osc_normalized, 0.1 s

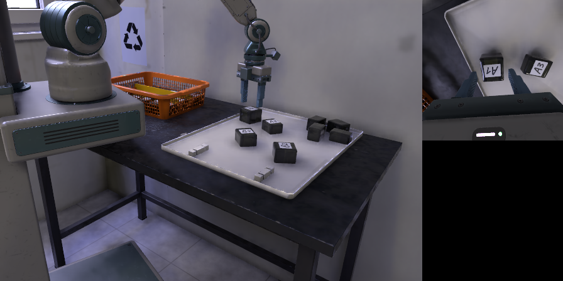R 584 -49 76, 0 0 -100, 5 -100 0, 62. Base. Camera -158 -853 379, 54 75 -38, 82 -58 3

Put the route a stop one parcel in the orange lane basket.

[0.007, 0.003, -0.045, 0.000, 0.000, 0.000, -0.13, 0.000, 0.000, 0.000]
